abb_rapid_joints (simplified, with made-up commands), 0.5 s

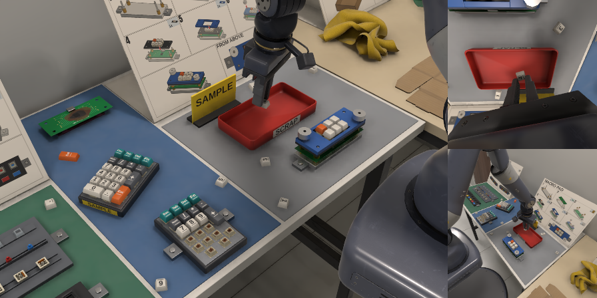R joints 12 44 98 4 31 -25, 490 -86 870, 12 1 -99, -17 99 -1, 15. Torso joints 539. Base. Camera -10 604 1477, 49 -57 -66, -76 -65 0
MoveAbsJ [12.4,44.1,98.5,4.0,30.9,-25.5], v10, fine, tool0;
g_MoveTo 14.6;
Set_torso [539.4];
Set_base [0.0,0.0,0.0];

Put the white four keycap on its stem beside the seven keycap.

MoveAbsJ [-6.3,40.1,107.7,8.4,27.0,-41.6], v400, fine, tool0;
g_MoveTo 9.8;
